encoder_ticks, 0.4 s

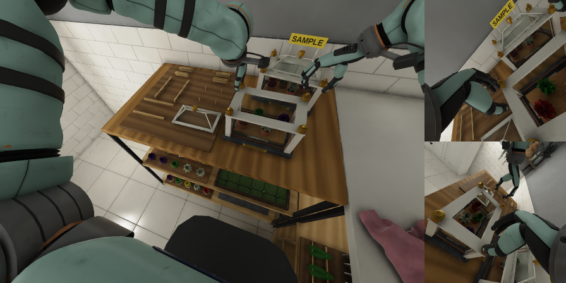R joints 78 37 -26 71 124 -114 -2, 595 -114 210, 0 0 -100, 15 99 0, 36, tips 12 15 105, 18 63 105, 4 64 105. L joints 130 53 -115 102 97 -62 101, 578 106 194, 0 0 -100, -100 -5 0, 36, tips 13 -15 105, 20 -63 106, 5 -63 105. Torso joints 205. Base. Head 20 47. Camera 157 27 493, 50 23 -83, 34 -94 -6
2941,2474,1749,2856,3458,753,2029,36,12,15,105,18,63,105,4,64,105,3529,2646,735,3210,3149,1344,3200,36,13,-15,105,20,-63,106,5,-63,105,205,0,0,2048,2277,2582

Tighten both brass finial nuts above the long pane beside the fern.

3012,2401,1747,2621,3539,631,1809,36,13,15,105,18,63,105,4,63,105,3557,2558,693,3133,3240,1244,3384,36,13,-14,104,20,-63,106,5,-63,106,205,0,0,2048,2275,2582
